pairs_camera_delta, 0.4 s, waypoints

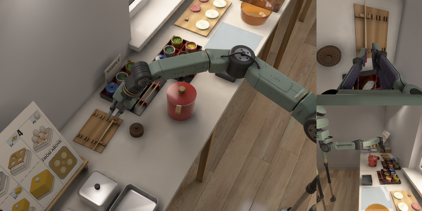R -173 31 1430, -46 57 68, -82 -57 -8, 13. Base. Camera 1247, 1 -61 -79

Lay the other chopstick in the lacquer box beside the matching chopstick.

position x=-23 y=+45 z=-4 rotation rx=-0.3 ry=-0.2 rz=+0.0 | base forward=+0 left=+0 turn_left=+0.0
